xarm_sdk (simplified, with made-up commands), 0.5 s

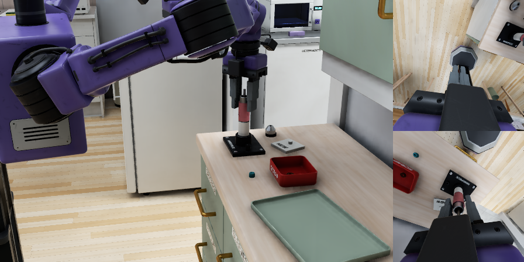R 508 -70 112, 0 0 -100, -56 83 0, 34. L 403 157 217, 0 0 -100, 0 -100 0, 5. Base. Camera 90 -1077 467, 26 89 -36, 96 -29 -2
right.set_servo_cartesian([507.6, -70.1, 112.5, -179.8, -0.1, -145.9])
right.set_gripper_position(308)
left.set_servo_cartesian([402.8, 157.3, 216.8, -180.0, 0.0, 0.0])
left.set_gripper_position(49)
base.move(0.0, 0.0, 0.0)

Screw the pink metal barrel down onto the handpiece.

right.set_servo_cartesian([507.5, -70.9, 112.3, -179.9, -0.1, -121.6])
right.set_gripper_position(0)
left.set_servo_cartesian([402.9, 157.2, 216.6, -179.9, 0.0, 0.0])
left.set_gripper_position(0)
base.move(0.1, 0.0, 0.0)
